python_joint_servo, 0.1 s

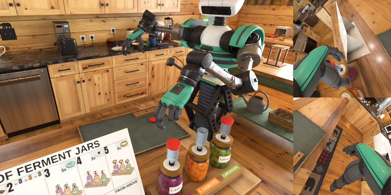R joints 93 64 -72 121 -110 88 -122, 432 -214 1272, -1 0 -100, 100 -7 -1, 96, tips 15 -12 123, 21 106 124, 4 106 125, -13 107 122, -28 104 102. L joints 57 31 -17 68 29 -84 10, 623 373 1188, 0 0 -100, -99 -16 0, 56, tips 15 -11 124, 24 -82 125, 6 -82 125, -10 -40 65, -21 -39 60. Torso joints 420. Base. Camera 966 781 1547, -47 -75 -46, -85 53 1
right.servo_j([1.619, 1.125, -1.264, 2.115, -1.920, 1.545, -2.122])
right.gripper.move(0.096)
right.move_thumb(0.015, -0.012, 0.123)
right.move_index(0.021, 0.106, 0.124)
right.move_middle(0.004, 0.106, 0.125)
right.move_ring(-0.013, 0.107, 0.122)
right.move_little(-0.028, 0.104, 0.102)
left.servo_j([1.000, 0.544, -0.293, 1.184, 0.506, -1.461, 0.177])
left.gripper.move(0.056)
left.move_thumb(0.015, -0.011, 0.124)
left.move_index(0.024, -0.082, 0.125)
left.move_middle(0.006, -0.082, 0.125)
left.move_ring(-0.010, -0.040, 0.065)
left.move_little(-0.021, -0.039, 0.060)
torso.move(0.420)
base.move(0.000, 0.000, 0.000)

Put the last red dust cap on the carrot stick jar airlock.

left.servo_j([0.866, 0.547, -0.276, 1.375, 0.582, -1.490, 0.145])
left.gripper.move(0.057)
left.move_ring(-0.010, -0.040, 0.066)
